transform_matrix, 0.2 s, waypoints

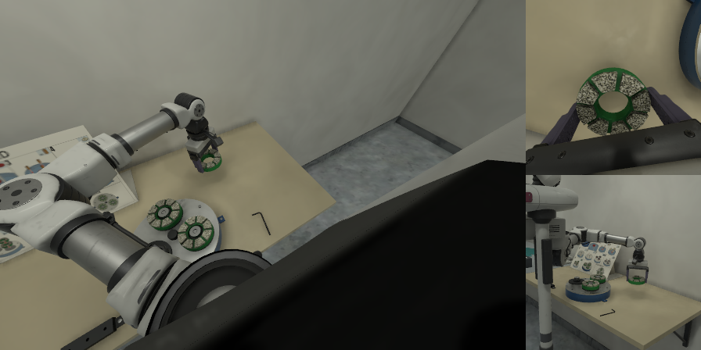R 746 -66 103, 1 1 -100, -67 74 0, 99. Base. Camera 236 -35 604, 54 -29 -79, -47 -88 0
matrix: -0.744 -0.668 0.015 0.746 -0.668 0.744 0.007 -0.066 -0.016 -0.004 -1.000 0.103; gripper: 0.099
base: 0.000 0.000 0.000

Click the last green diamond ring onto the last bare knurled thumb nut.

matrix: -0.637 -0.771 0.001 0.706 -0.771 0.637 0.004 -0.027 -0.004 0.002 -1.000 0.111; gripper: 0.089
